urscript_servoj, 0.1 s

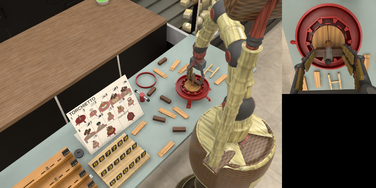R joints 32 24 43 88 1 25 53, 477 -276 115, 0 1 -100, 100 7 0, 79. Torso joints 418. Base. Camera -259 725 1415, 52 -39 -76, -65 -76 -5
servoj([0.5598, 0.4146, 0.7562, 1.5383, 0.0205, 0.4374, 0.9226])
rq_move(103)
set_torso([0.418])
set_base([0.000, 0.000, 0.0000])

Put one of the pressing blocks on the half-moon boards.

servoj([0.5580, 0.4249, 0.7630, 1.5345, 0.0164, 0.4214, 0.9278])
rq_move(77)
